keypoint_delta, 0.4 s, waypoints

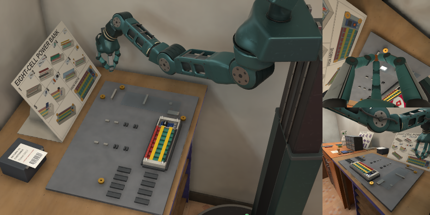R -214 1142 1463, 0 100 0, 97 0 -26, 8, tips 0 -12 152, 11 7 153, -10 6 153. Base. Camera 1267, 0 68 73, 100 0 0

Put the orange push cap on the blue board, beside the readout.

R500406500508500499492500503t500504498i495497498m504497498
